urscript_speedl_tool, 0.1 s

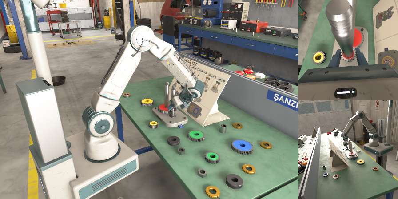R 120 560 1080, -40 71 58, 82 0 57, 41. Base. Camera 644, -1 43 90, 100 2 0

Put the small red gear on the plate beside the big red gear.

speedl(in_tool([-0.054, 0.005, 0.056, 0.00, 0.00, 0.00]), a=5)
rq_move(185)
set_base([0.000, 0.000, 0.00])
